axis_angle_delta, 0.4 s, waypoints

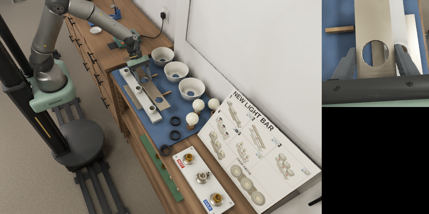R 488 -294 97, 2 -63 -78, -100 -2 -1, 57. Base. Camera 150 -1098 953, 30 55 -78, 88 -47 1

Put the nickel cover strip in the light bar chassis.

position: -4.2 -0.5 -1.7; rotation: 0.04 0.25 -0.97 0.8; gripper: 4.5
base: 0.0 0.0 0.0
